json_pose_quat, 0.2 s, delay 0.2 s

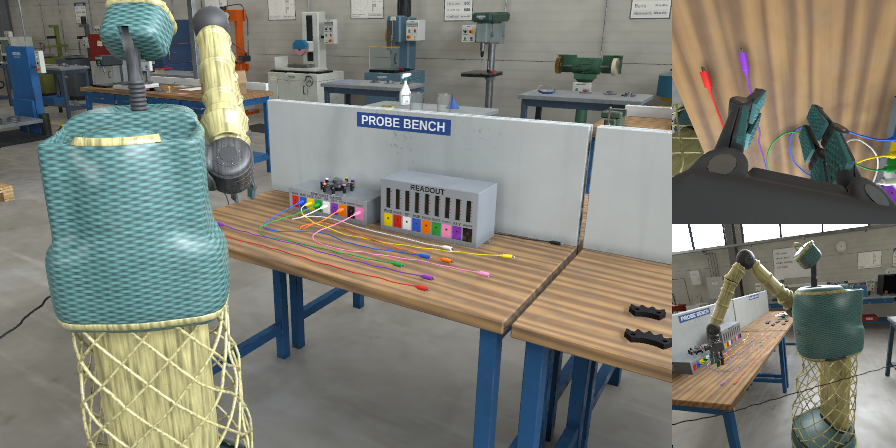R 715 -218 121, 8 3 -100, 42 -91 0, 56. Base. Camera -1618 -339 774, 94 -10 -32, -11 -99 -2
{"arm": {"position": [0.715, -0.218, 0.121], "rotation": [0.007, -0.976, -0.214, -0.042], "gripper": 0.056}, "base": [0.000, 0.000, 0.000]}

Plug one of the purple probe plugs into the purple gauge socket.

{"arm": {"position": [0.710, -0.152, 0.104], "rotation": [0.016, -0.932, -0.360, -0.042]}}
